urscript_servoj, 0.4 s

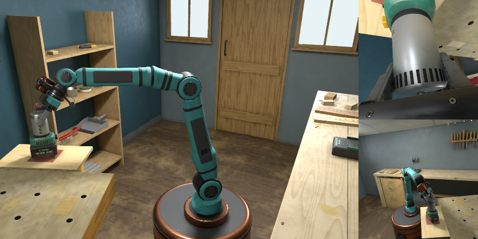R joints 95 7 80 16 54 -25, 45 -809 1127, 17 -64 -75, 96 26 0, 65. Camera 1428 -619 1630, -88 29 -37, 31 95 0
servoj([1.6516, 0.1250, 1.3922, 0.2773, 0.9490, -0.4306])
rq_move(105)

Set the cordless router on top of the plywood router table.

servoj([1.6518, 0.1237, 1.4150, 0.2742, 0.9266, -0.4298])
rq_move(128)
